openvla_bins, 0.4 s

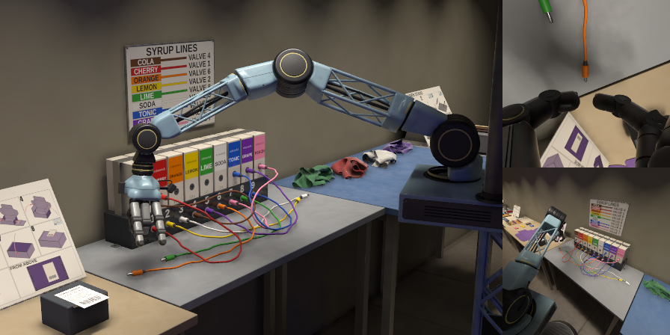R -318 193 1989, -8 99 10, 42 13 -90, 16, tips 0 -21 158, 30 125 157, 0 19 160, -30 122 159. Base. Camera 781, 0 -97 -24

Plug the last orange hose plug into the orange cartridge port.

126 159 129 129 121 125 27 128 128 128 128 128 128 128 128 128 128 128 128 128 128 128
